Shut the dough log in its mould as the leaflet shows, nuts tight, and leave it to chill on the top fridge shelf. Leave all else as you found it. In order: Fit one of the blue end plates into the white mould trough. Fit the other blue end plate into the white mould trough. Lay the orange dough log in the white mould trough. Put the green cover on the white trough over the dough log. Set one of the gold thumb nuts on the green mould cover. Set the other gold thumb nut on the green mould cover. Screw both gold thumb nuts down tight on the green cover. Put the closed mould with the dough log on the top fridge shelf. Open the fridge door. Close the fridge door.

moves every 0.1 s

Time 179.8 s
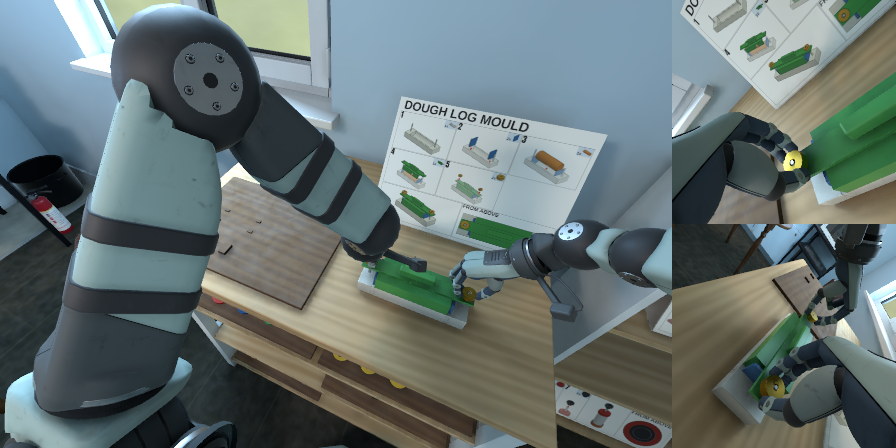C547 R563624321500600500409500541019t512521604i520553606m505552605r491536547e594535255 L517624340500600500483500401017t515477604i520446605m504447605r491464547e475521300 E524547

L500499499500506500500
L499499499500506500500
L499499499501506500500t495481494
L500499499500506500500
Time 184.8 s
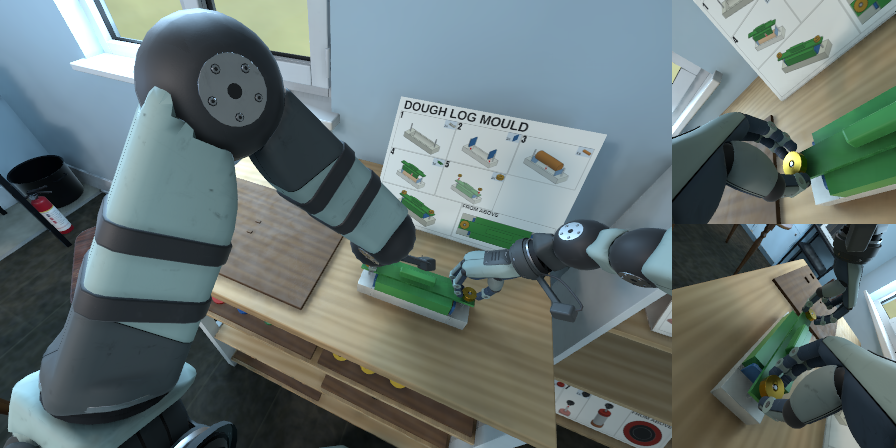C547 R563625321500600500409500541019t512520604i521552605m505552605r491537547e594535256 L517624339500600500495500400024t513480605i520444606m505442606r491466556e479521298 E524547

L499499499t500494500i500506500m500506500
Lt500499499i499502499m500502499
Lt501492497i499504498m500504498r500500499
Lt501484495i498507498m499507497r500500497
Lt502478493i498511497m499510496
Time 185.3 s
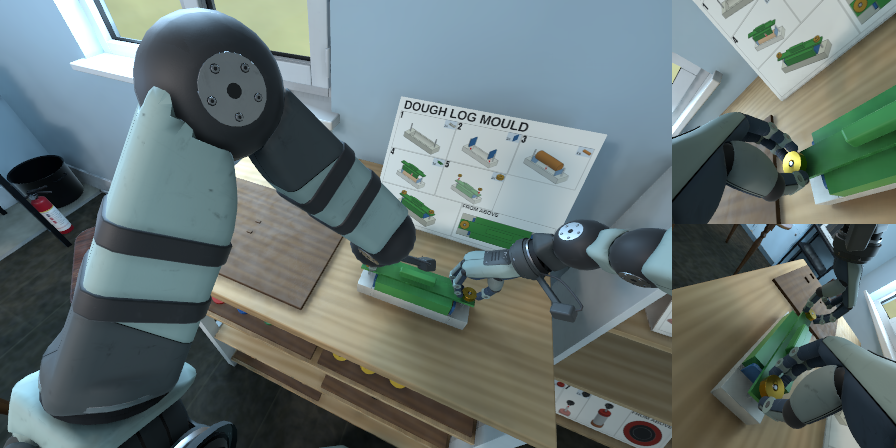C547 R563625321500600500409500541019t512520604i521552605m505551605r491537547e594535256 L517624339500600500495500400020t513478604i520446605m506445606r491466555e479521298 E524547

Lr500500498
Lm500510496r500500498
Lr500500498
Lt500485496i499508498m500508497r500500498
Lt500486496m500507497r500500498
L498499499500505499500r500499498
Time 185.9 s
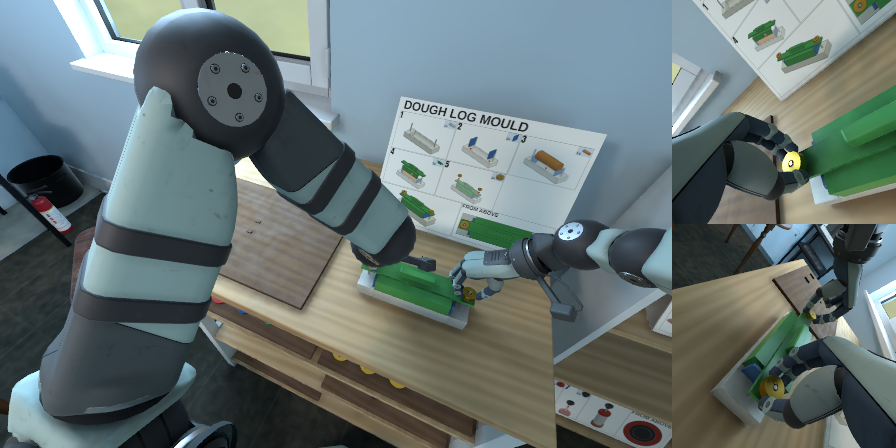C547 R562625321500600500409500541019t512520604i521552605m505552605r491537547e594535256 L517624339500600500495500400018t513477605i520446606m505445605r491466550e479521298 E524547

Rt503515497i498491497 L498499499500511499500r500499498
L498499500500513500500
L499499500501514500500
L499499499501514500500t499485496i499508497r500499499
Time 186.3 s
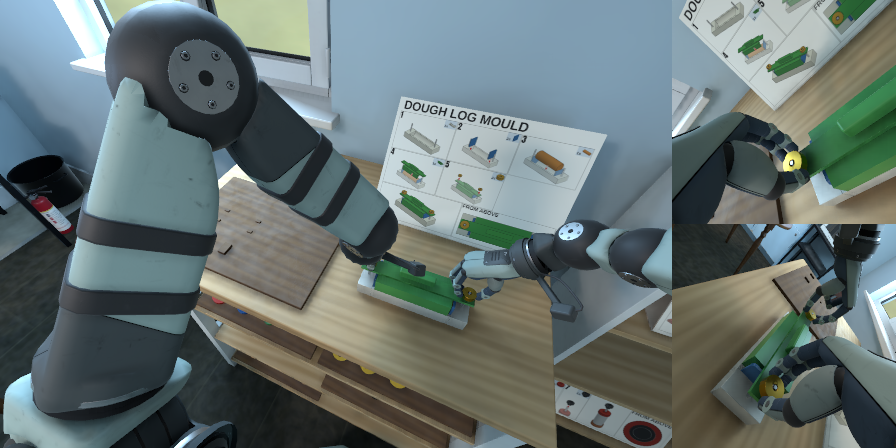C547 R563624321500600500409500541019t513520604i520552605m505552605r491537547e594535256 L517624339500600500478500403018t514477605i520446606m505446605r491465548e474520300 E524547

L499499499500514500500t498483495i499509497m500507498
L499499499500512500500t498481494i498510496m500508497r500499499
L500499499500511500500t497480493i498511496
Rt503516496i498490497 L500499499500508500500
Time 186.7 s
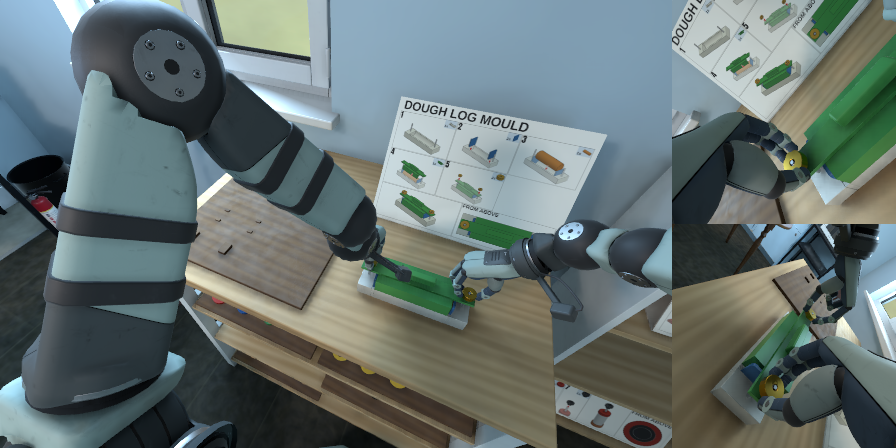C547 R563624321500600500409500541019t513520604i520552605m505552605r491537547e594535255 L517624339500600500460500408017t516476605i520446605m505446605r491464547e468520302 E524547

Rt503518495i498489496m500496499 L500499499500505500500t496481493
Rt503520494i498488496 L500499499500504500500t495481493
Rt504521493m500495498 L500499499500504500500
L500499499500503500500
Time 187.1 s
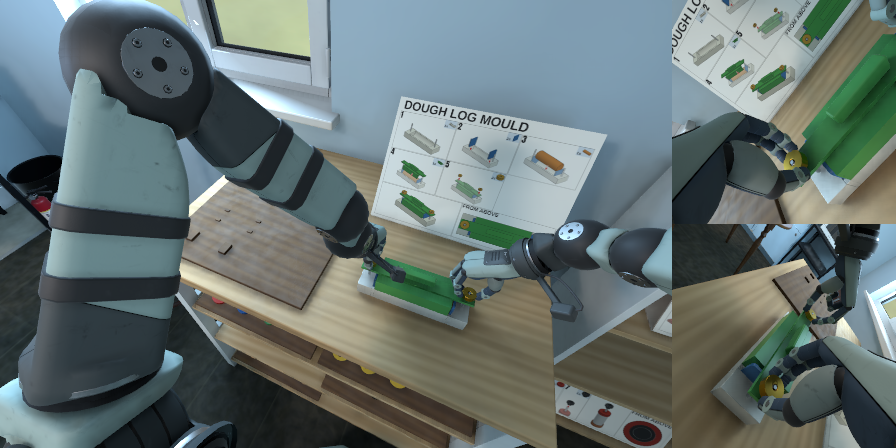C547 R563624321500600500409500541018t513520604i521552605m505551606r491537547e594535256 L517624339500600500455500411017t516476604i520445605m505446605r491464547e466521303 E524547

Ri497488495 L500499499500503500500
L500499499500504499500t493481493
L500499499500504499500
L500499499500504500500
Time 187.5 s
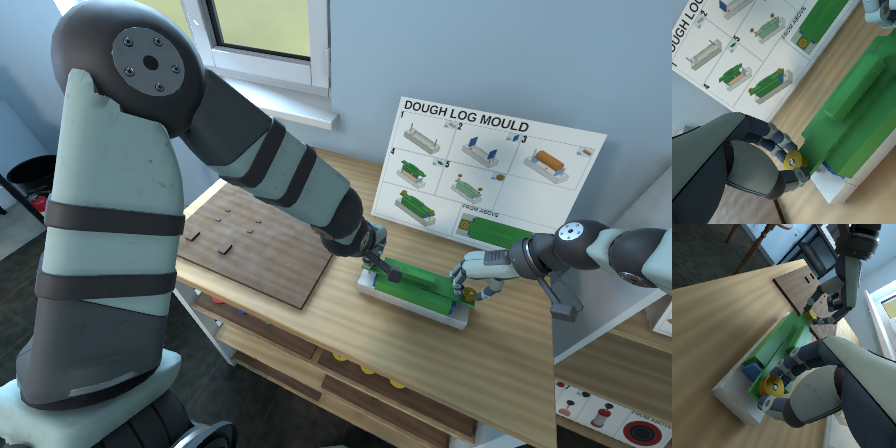C547 R563625321500600500409500541018t513520604i519552605m505551605r491537547e594535255 L517624339501600500451501413017t516476604i520445605m505446605r491464547e464521304 E524547

L500499499500500500500
hold
Lt493481493
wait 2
Rt503519494i499489496m500496499 Lt495482494
Rt501510498i499494498m500498499 Lt496491498i500506499m500504499
Rt500499500i499500500m500500499 Lt501500500i500499500m500500501
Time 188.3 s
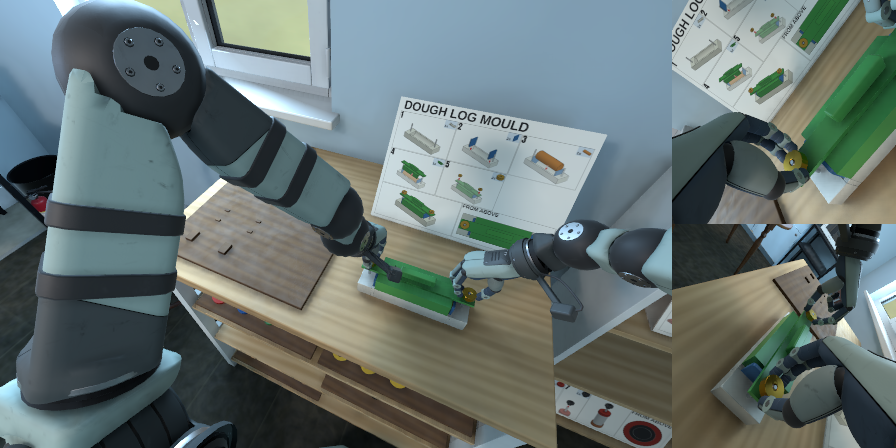C547 R563625321500600500409500541019t513520604i520552605m506551605r491537547e594535256 L517624339501600500452501412018t514477605i520445606m504446605r491464547e464521304 E524547

Ri499501500m500501500 Lt500501500m500499500
R500498499i500501500 L499498499
R500492499t501500500i500501500m500501500 L499493499t499500500i500499500m500499499
R500484499t500499500i500502500m500502500 L499485499t499501500m500499500
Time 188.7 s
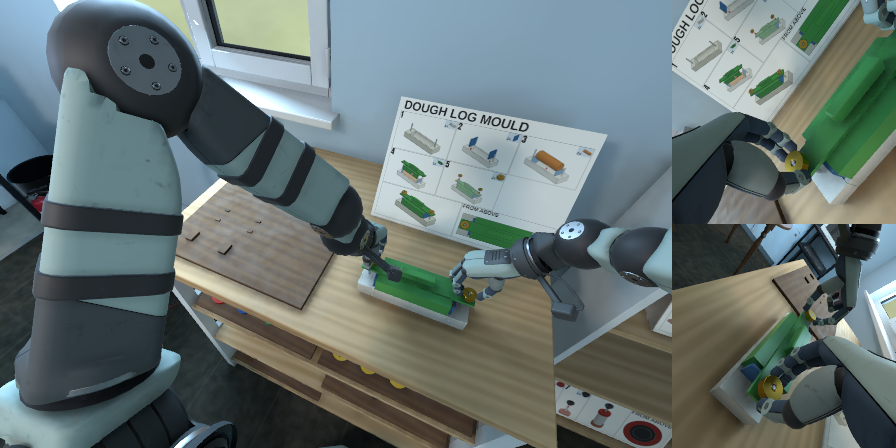C547 R563623321500600500409500541023t513518604i519554605m506553605r491537547e594535255 L517623339501600500451500413022t515479605i520443606m504444606r491464547e463520303 E524547

R499475498t500496500i500506500m500506500r500500501 L499474498t499505500i500495500m500495500r500500501
R499471498500502500500t500494500i500509500m500511500r500499504 L499470498t499508500i500492500m500492500r500501504
R500479499500511500500t500492500i501511500m500513500r500498505 L501480496501500497500t499510500i500490500m501489500r500502505
R500492499500522500500t500491500i501511500m500513500r500498506 L505493495501500493500t499511500i500490500m501489500r500502506
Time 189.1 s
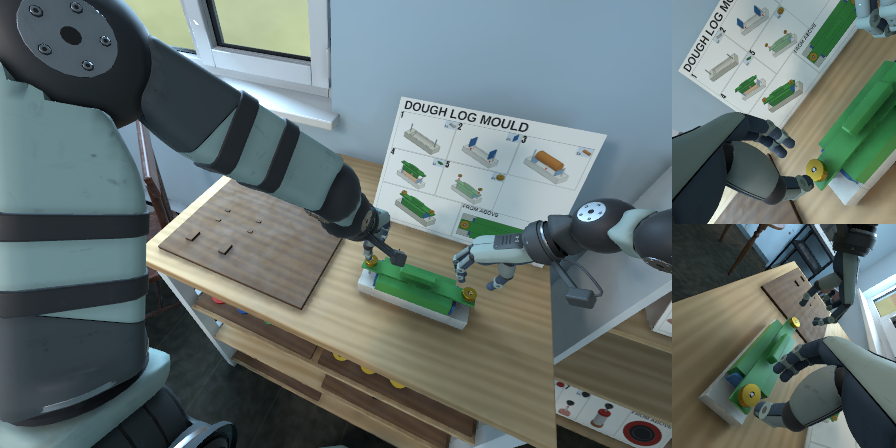C547 R563613321500600500412500547038t513512604i519563605m506563605r491535550e593529251 L518613339502600501451502413037t514486605i520436606m505436605r491465551e459515298 E524547

R500499500499536500500t500490500i500511500m500511500 L510501493501500488500t499511500i500489500m501489500
R499500500499546500500t500492500i500509500m500509500r500499503 L512502490501500485500t499511500i500489500m500489500
R499500499500551499500t500496500 L513502488502500484500t500511500i500489500m500489500r500500501
R499499498500552499500t500499500 L513502488502500483500t500511499i500489499m500489499
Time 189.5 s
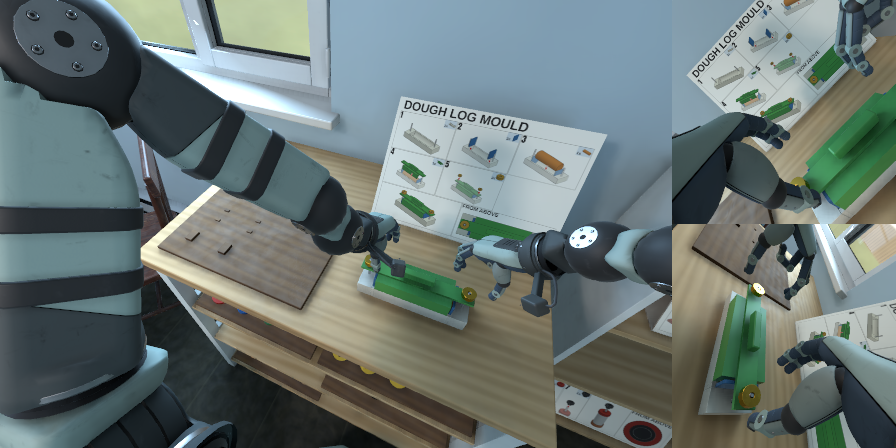C547 R563614321500600499456501590060t513503604i520575605m506575605r491534555e590523245 L523614335522597503453513413065t513499605i520421606m505422606r491466555e455518301 E524547

R499499499500552500500 L513502488502500483500t500511498i500490498m500489499
R499500500500551500500e459487516 L513502489502500484500m500492500r500500501
R499500500500542500500 L514503489502500484500i500496499
R500499499501530500500 L514503489502500484500
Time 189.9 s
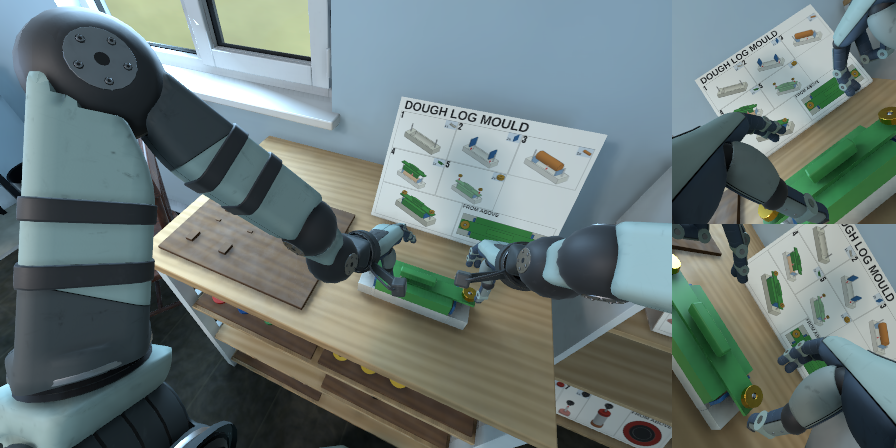C547 R563613321499600500526501597060t513503604i520575605m506576605r491534555e576517249 L531615331545589506458527413080t513510603i520411604m505411605r491466555e455524308 E524547

R508496494502518501500 L512502489501500487500
R518493488503508503500 L508501492501500491500
R530488480506506505500 L505500495501500495500
R537485475509506507500
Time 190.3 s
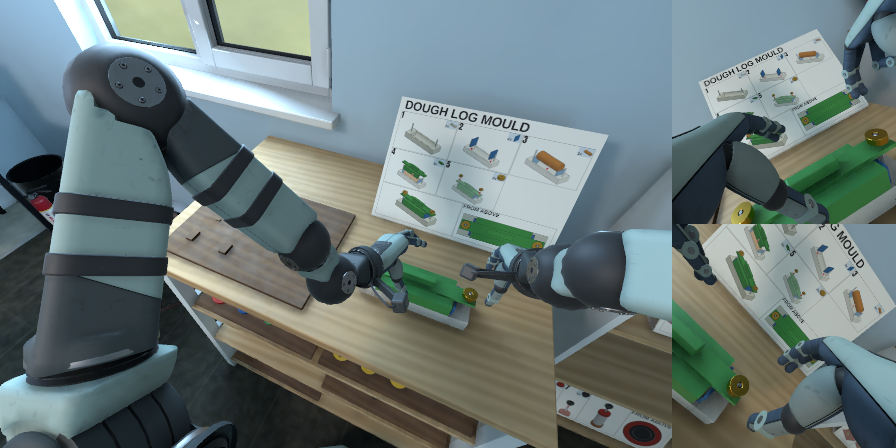C547 R568611318497600504542498591060t513503604i520575605m506576605r491534555e578515244 L535615328557582507463534414080t513510603i520410604m505410605r491466556e454530313 E524547

R535484476511507509500
R530485479511508509500 L500499498
R527486482511509509500
R525486483511509509500
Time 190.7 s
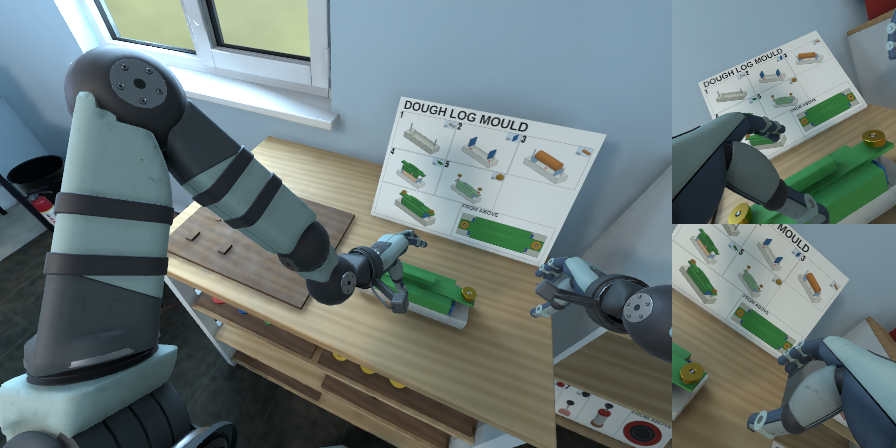C547 R583604309484596523555489583060t513503604i520575605m506576605r491534555e593516225 L534615328557581508463534414080t513510603i520410604m505410605r491466556e454530314 E524547

R525486483512509509500
R524486483512508509500
R522488484510507507500e524525460
R519489486508507506500e528536463
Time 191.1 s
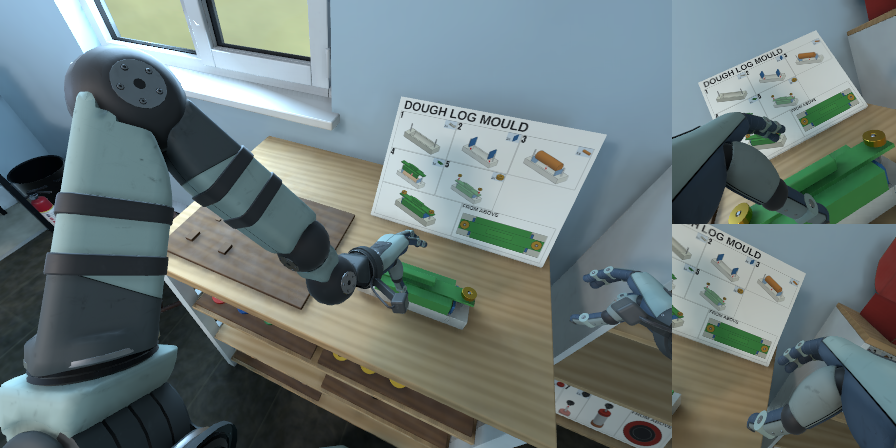C547 R592599303476589539565485575060t513503604i520575605m506576605r491534555e605525206 L534615328557582507463534414080t513510603i520410604m505410605r491466556e454530314 E524547

R516491488508506506500e535554466
R514492489507505506500e532560471
R512494491505504504500e521550481
R506496495503503502500
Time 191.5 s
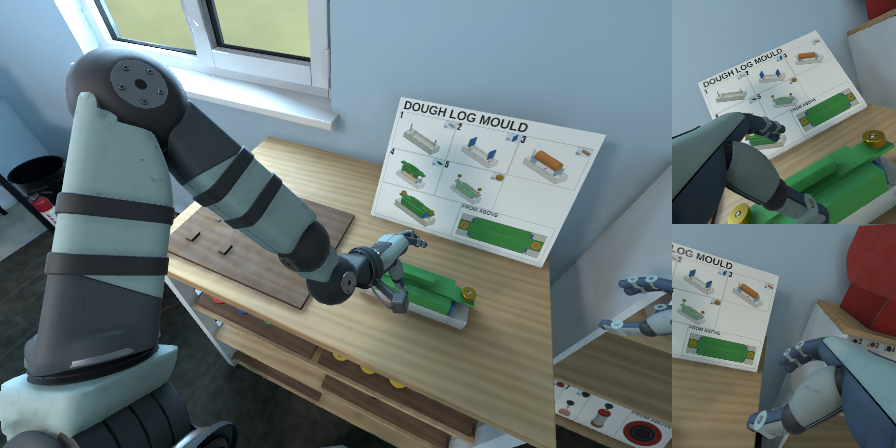C547 R599595298472581551573483567060t513503604i520575605m506576605r491534555e617548193 L534615328557582508463534414080t513510603i520410604m505410605r491466556e453531314 E524547

hold
hold
hold
hold
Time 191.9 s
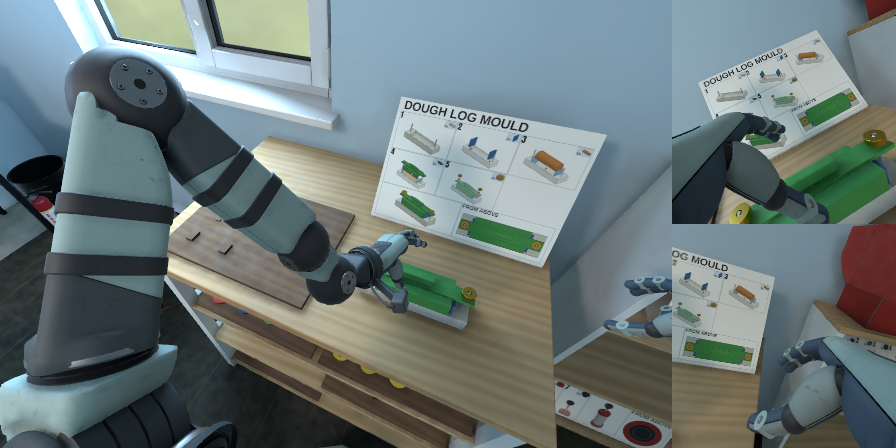C547 R600595298472581552573483566060t513503604i520575605m506576605r491534555e618549193 L535615328557582507463534414080t513510603i520410604m505410605r491466556e454531314 E524547

hold
L500499499
hold
hold
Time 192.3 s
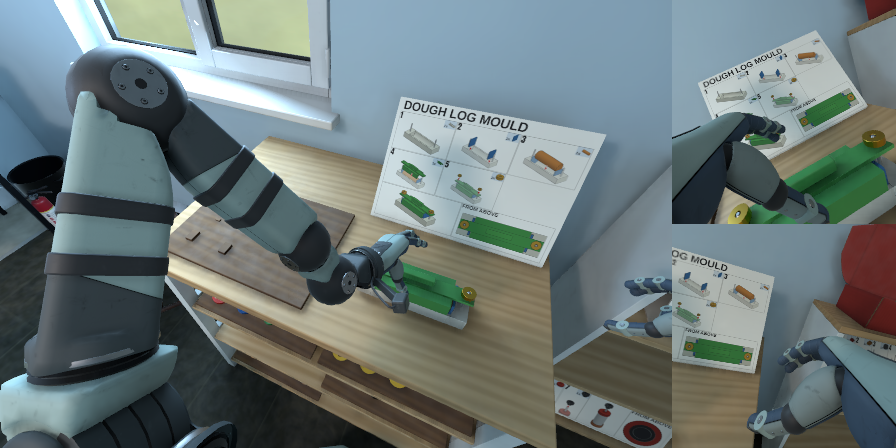C547 R600595298472581552573483566060t513503604i520575605m506576605r491534555e617549193 L535615328557582508463534414080t513510603i520410604m505410605r491466556e454530314 E524547

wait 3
Li499500500m499500500r500501509
Li498500500r499492532
Lm498500500r498468544
Lr498446534
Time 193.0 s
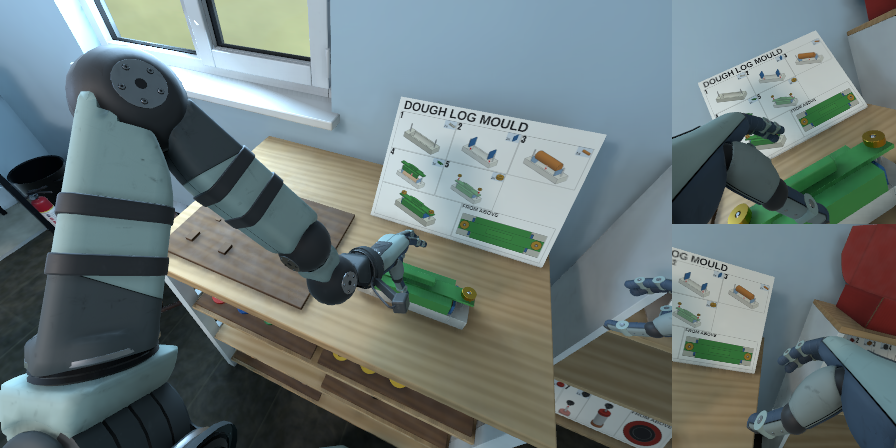C547 R600595298472581552573483566060t513503604i520575605m506576605r491534555e617549193 L535615328557582508463534414080t513510603i518410604m504410605r490449597e454530314 E524547

Lr499453514
Lr500478501
Lr500490498
hold
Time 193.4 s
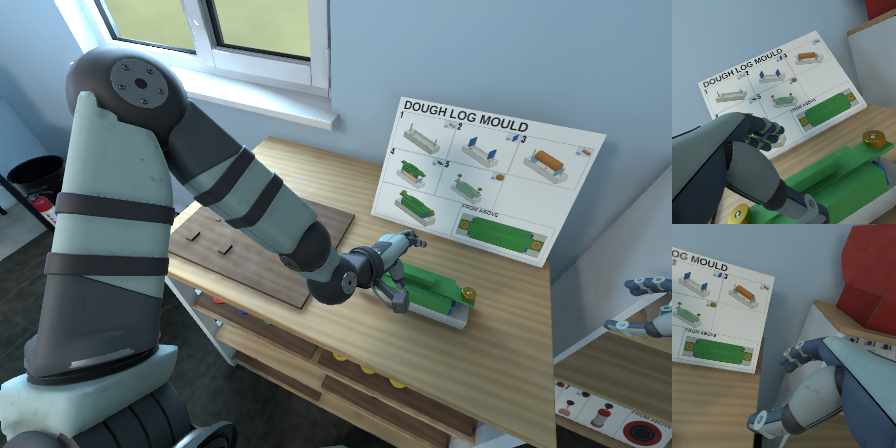C547 R600595298472581552573483566060t513503604i520575605m506576605r491534555e618549193 L535615328557582508463534414080t513510603i518410604m503410605r489412603e454530314 E524547

hold
Rt500499500i500502500r500500501
Rt500495500i499506500m499504500r500499510
Rt500491500i498510500m499509500r499507530
Rt500489499i498509500m498512500r498535544
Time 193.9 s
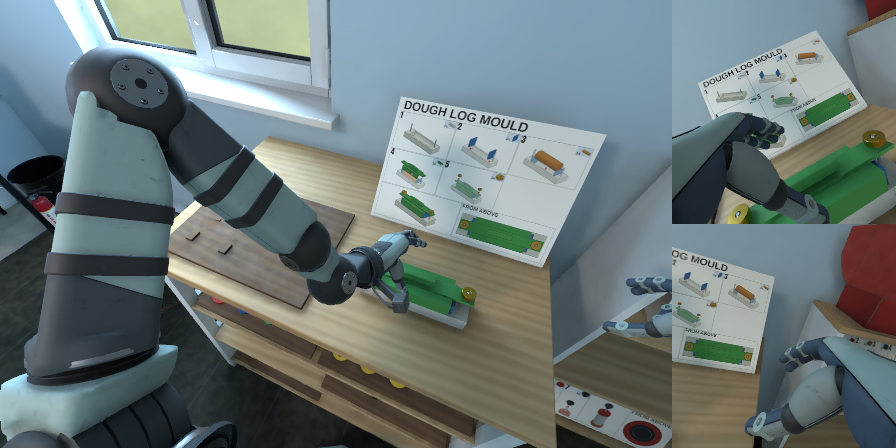C547 R600595298472581552573483566071t513498605i519582606m505580606r491532569e618549193 L535615328557582508463534414080t513510603i518410604m503410605r489410602e454530314 E524547

Rt500492499i499507499m498509500r498550535
Rr499546515
Rr501523501
Rr500512498
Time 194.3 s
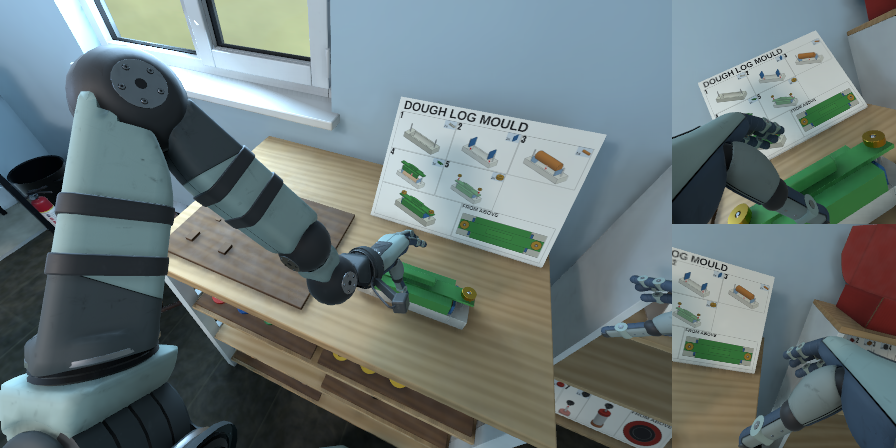C547 R600595298472581552573483566081t513490603i518589604m503589606r489584603e618549193 L535615328557582508463534414080t513510603i518410604m503410605r489410602e454530314 E524547

hold
hold
hold
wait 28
L501506500
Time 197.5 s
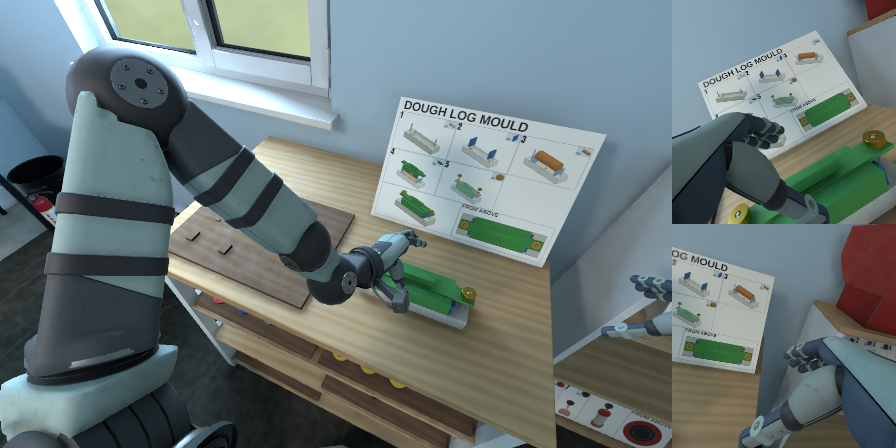C547 R600595298472581552573483566081t513490603i518589604m503589606r489590602e618549193 L535615328557582508463534414080t513510603i518410604m503410605r489410602e454530314 E524547

L504514500
L506523501500501499500e507526517
L508528502e508532519
L507528503e511530515
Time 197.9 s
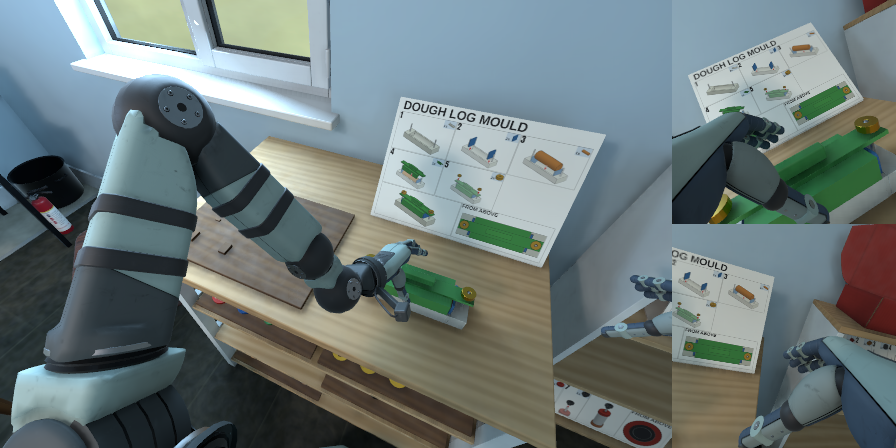C547 R600595298472581552573483566081t513490603i518589604m503589606r489590602e617549193 L537624329558581507462534414080t513510603i518410604m503410605r489410602e457540320 E524547

L507524501e513524511
L505519500
L504515499
L503511500
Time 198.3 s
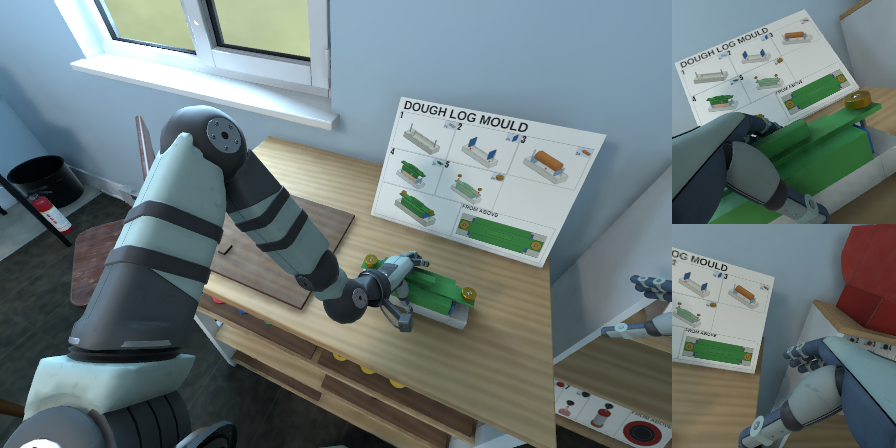C547 R600595298472581552573483566081t513490603i518589604m503589606r489590602e617549193 L540633329558581507462535414080t513510603i518410604m503410605r489410602e462548323 E524547

L502507500
L500504500
hold
hold
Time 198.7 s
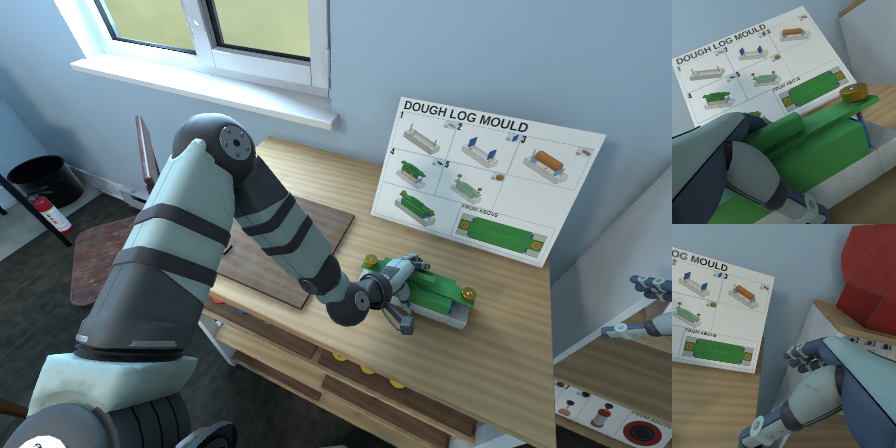C547 R600595298472581552573483566081t513490603i518589604m503589606r489590602e617549193 L541636329558581507462535414080t513510603i518410604m503410605r489410602e464550323 E524547

hold
hold
hold
hold
L498500500
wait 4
Lt500493502i499506502m500501500r500502500
